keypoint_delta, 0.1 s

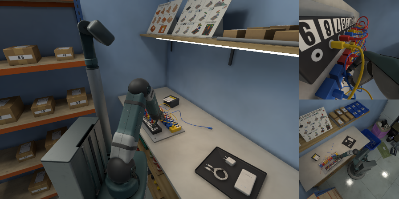R 109 680 995, 66 69 30, -38 -4 92, 0, tips 9 37 123, 16 57 126, 7 45 63. Base. Camera 742, -1 45 89, 100 3 0

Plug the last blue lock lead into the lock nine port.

R502510497499501497499502497t509526489i506469485m500500500 B500500500
